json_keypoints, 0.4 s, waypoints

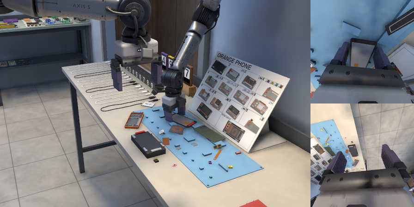R 300 -300 363, 0 0 -100, 0 -100 0, 94. L -96 50 18, -1 12 -99, -26 96 12, 67. Base. Camera 1014 -610 645, -82 41 -41, 45 89 0
{"right": {"points": [300.3, -299.6, 482.8, 300.3, -242.6, 362.8, 300.4, -356.6, 362.9]}, "left": {"points": [-94.7, 35.5, 137.3, -106.8, 91.5, 23.3, -84.6, 8.0, 13.1]}, "base": [0.0, 0.0, 0.000]}

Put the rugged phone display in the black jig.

{"right": {"points": [300.4, -299.6, 482.9, 300.4, -242.7, 362.9, 300.5, -356.7, 362.9]}, "left": {"points": [-94.6, 35.7, 137.5, -105.5, 86.7, 22.8, -86.0, 12.8, 13.9]}, "base": [0.2, 0.0, 0.000]}
